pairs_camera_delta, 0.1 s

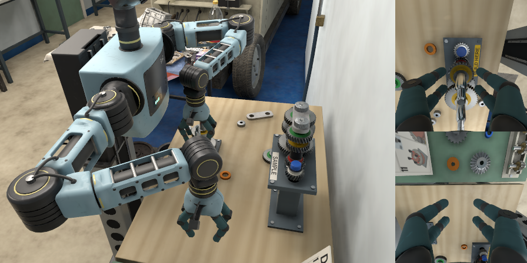R 18 227 799, 5 80 60, -97 -11 22, 43, tips 19 -30 131, 19 29 131, -19 30 131, -19 -30 131. L 1 16 1151, 5 80 59, -97 -10 22, 52, tips 18 34 130, 19 -34 131, -19 -34 130, -19 34 131. Base. Camera 828, -5 -80 -60

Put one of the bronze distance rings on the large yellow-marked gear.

R: position x=+0 y=+0 z=+0 rotation rx=+0.0 ry=+0.1 rz=-0.1 thumb thumb_x=+0 thumb_y=+0 thumb_z=+0 index index_x=+0 index_y=+0 index_z=+0 middle middle_x=+0 middle_y=+0 middle_z=+0 ring ring_x=+0 ring_y=+0 ring_z=+0 | L: position x=-3 y=-43 z=-32 rotation rx=+0.1 ry=+0.0 rz=+0.1 grip=+1 thumb thumb_x=+0 thumb_y=+1 thumb_z=+0 index index_x=+0 index_y=-1 index_z=+0 middle middle_x=+0 middle_y=+0 middle_z=+1 ring ring_x=+0 ring_y=+1 ring_z=+0 | base forward=+0 left=+0 turn_left=+0.0
